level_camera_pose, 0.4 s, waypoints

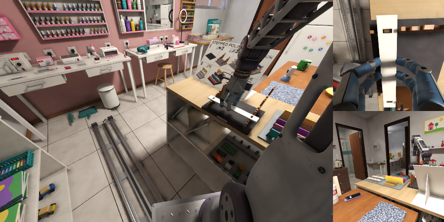R 307 340 438, 0 100 -1, 76 0 65, 29, tips 18 -23 145, 18 22 146, -18 23 146, -18 -23 146. Base. Camera 407, 0 66 75, 100 0 0
R577585360500600499576500565029t500500500i500500500m500500500r500500500 B500500500

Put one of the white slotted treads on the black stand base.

R577586360500600499576500565015t500531485i500456474m500456474r500543475
